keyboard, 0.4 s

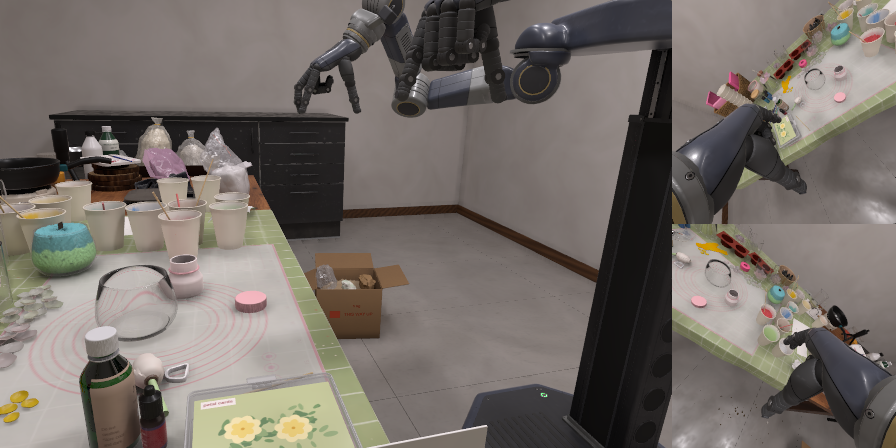R -13 33 956, 0 100 0, -97 0 -26, 96, tips 15 -12 123, 23 106 124, 6 106 125, -10 40 66, -21 39 60. L 128 -3 514, 0 100 0, 97 0 26, 72, tips 15 12 123, 15 -106 124, 6 -44 75, -10 -40 68, -21 -39 60. Camera 321, 1 28 96, 100 -2 0

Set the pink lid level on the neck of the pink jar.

R> f35 L> f36 x1 middle 0 0 -1
